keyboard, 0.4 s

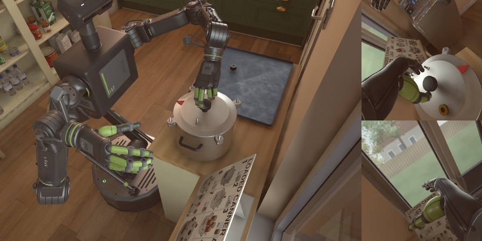R -113 486 355, 92 25 29, 34 -20 -92, 96, tips 15 -12 123, 21 106 124, 4 106 125, -13 107 122, -28 104 102. L 59 658 654, 10 99 -8, 42 3 91, 57, tips 15 -12 125, 24 -83 125, 7 -84 125, -9 -40 65, -21 -39 59. Base. Camera 898, -3 77 64, 100 4 0

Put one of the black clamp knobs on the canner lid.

L> r9 w1 z9 little 0 0 1
